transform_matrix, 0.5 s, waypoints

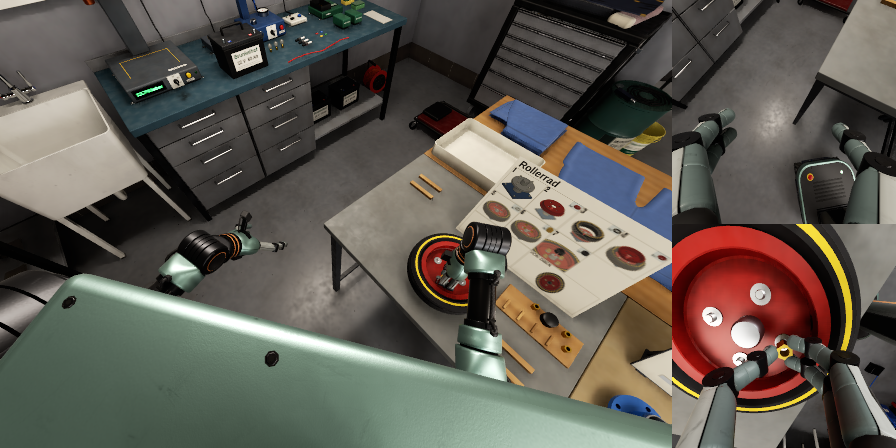R 424 -235 97, 0 0 -100, -98 21 0, 7, tips 0 -14 145, 12 11 146, -12 7 146. L 402 300 151, 60 -11 -79, -18 -98 0, 107, tips 0 63 145, 12 -61 147, -12 -62 147. Base. Camera 118 17 797, 50 12 -86, 23 -97 0
right matrix: -0.209 -0.978 0.000 0.424 -0.978 0.209 0.002 -0.235 -0.002 0.000 -1.000 0.097; gripper: 0.007; thumb: 0.000 -0.014 0.145; index: 0.012 0.011 0.146; middle: -0.012 0.007 0.146
left matrix: 0.777 -0.176 0.605 0.402 -0.137 -0.984 -0.110 0.300 0.615 0.002 -0.789 0.151; gripper: 0.107; thumb: 0.000 0.063 0.145; index: 0.012 -0.061 0.147; middle: -0.012 -0.062 0.147
base: 0.000 0.000 0.000

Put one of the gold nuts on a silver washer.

right matrix: -0.218 -0.976 0.000 0.424 -0.976 0.218 0.001 -0.235 -0.001 0.000 -1.000 0.091; gripper: 0.000; thumb: 0.000 -0.006 0.141; index: 0.012 0.004 0.144; middle: -0.012 0.001 0.144
left middle: -0.012 -0.062 0.146
